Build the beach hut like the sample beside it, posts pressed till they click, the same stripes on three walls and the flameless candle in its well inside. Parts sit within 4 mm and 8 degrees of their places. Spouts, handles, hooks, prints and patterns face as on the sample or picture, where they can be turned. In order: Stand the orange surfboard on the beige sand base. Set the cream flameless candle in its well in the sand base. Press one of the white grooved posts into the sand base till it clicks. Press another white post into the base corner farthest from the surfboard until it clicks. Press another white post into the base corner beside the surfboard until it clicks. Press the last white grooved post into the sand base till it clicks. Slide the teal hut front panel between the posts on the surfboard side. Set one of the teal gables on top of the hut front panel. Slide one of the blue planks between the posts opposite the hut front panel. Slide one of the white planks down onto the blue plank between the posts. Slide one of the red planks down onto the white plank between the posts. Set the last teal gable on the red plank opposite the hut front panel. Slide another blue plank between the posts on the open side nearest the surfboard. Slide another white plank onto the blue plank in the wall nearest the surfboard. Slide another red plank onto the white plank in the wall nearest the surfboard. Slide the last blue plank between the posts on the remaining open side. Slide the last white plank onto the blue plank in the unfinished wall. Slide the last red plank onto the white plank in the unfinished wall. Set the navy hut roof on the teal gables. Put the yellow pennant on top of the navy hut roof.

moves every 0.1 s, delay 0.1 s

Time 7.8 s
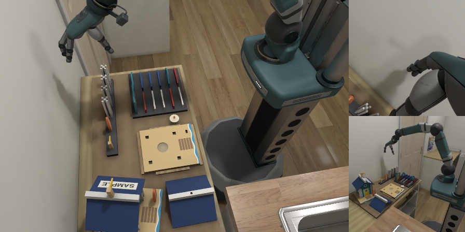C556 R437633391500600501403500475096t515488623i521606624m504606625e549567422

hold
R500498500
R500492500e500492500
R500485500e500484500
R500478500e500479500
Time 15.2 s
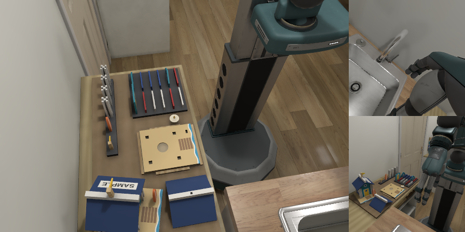C556 R620606289500600500511500401081t515499624i521594626m504596625e602534404

R453519523501511499500t500513500i500488500m500488500
R452520523500511499500t500514500i500488500m500488500
R451520524500511499500t500512500i500489500m500488500
R451520524501512499500t500510500i500488500m500488500
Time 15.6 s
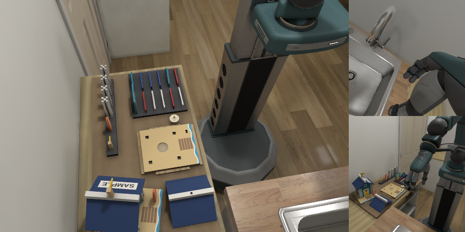C556 R601615299502600500496500400052t515513624i521580626m504582625e597531412

R451520524501512499500t500509500i500488500m500488500
R450521523500512499500t500509500i500494500m500493500
R450521523500513499500t500504500i500495500m500495500
R451522523501513499500t500503500m500496500
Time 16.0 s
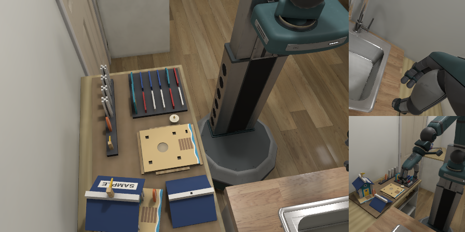C556 R581623309504600500478501403029t515524624i521568626m504569625e594530416

R452522522501513499500i500497499m500499499
R457520520500512499500t501510498i500492498m500496499
R462517518500510500500t500504499i500497499m500498499
R467515516500509500500t501509498i500495499m500496500
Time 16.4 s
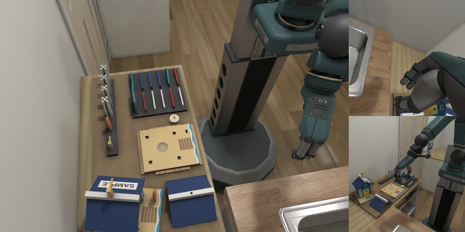C556 R563632318507600499460502408019t516530624i521562624m504566625e590530416

R468515515500509499500t499497501i500504501m500501501
R463518516500510499500
R457521520500512499500
R454523522500513499500
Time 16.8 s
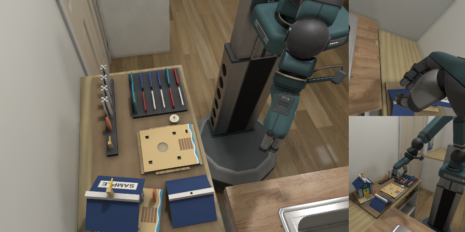C556 R549639324508600498447502415021t515529624i521565625m504565625e586531413

R452523523500514499500t500499500
R452523523500514499500
R453522523499513499500
R457520521499512500500
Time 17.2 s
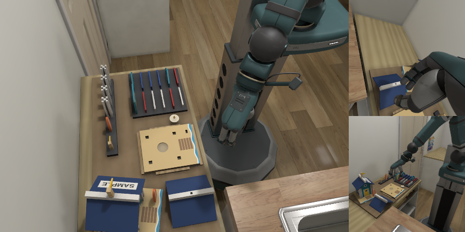C556 R530649333509599496431503427022t515528624i521565625m504566625e577534409

R463517518500510499500
R467515516500509499500
R468515516500508500500
R463517518499509500500
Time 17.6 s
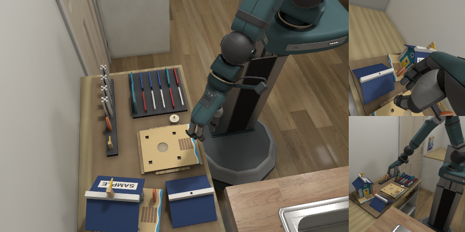C556 R515657340510599494421504438023t515528624i521565625m504566625e569538407

R457519521499511499500
R454520523499512499500
R453520524499512499500
R454519524499511500500
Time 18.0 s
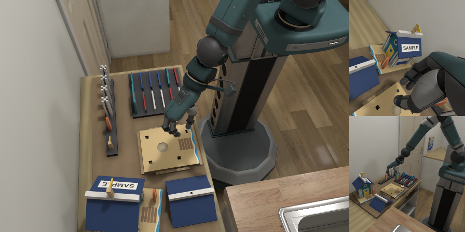C556 R498665349510599491412505452023t515528624i521565625m504566625e557544406

R455517523499510500500
R456516523499510499500
R456516523499510499500
R456517523499509500500
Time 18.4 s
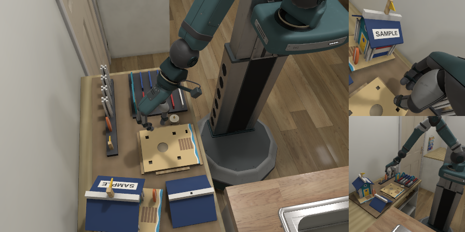C556 R479672358510599488406506466023t515528624i521565625m504566625e546552407

R456517523499509500500
R456516523499509500500
R457515523499508500500
R457515522499508500500
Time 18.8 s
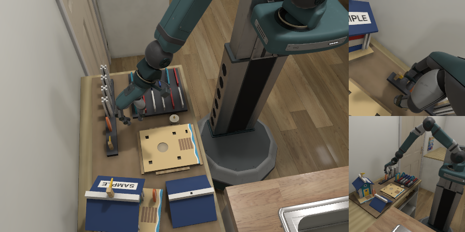C556 R460679367509599486402506479023t515528624i521565625m504566625e535562409

R458515522499508500500
R462514520500507500500
R468511517500505500500
R478508512500504500500
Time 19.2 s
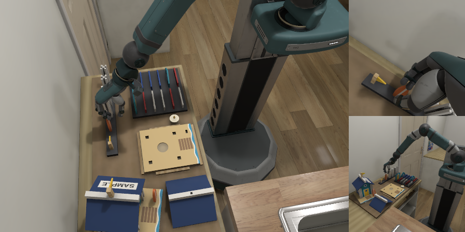C556 R444686375509598484401508489023t515528624i521565625m504566625e527572412

R485505509
R493502505500501501500
hold
hold
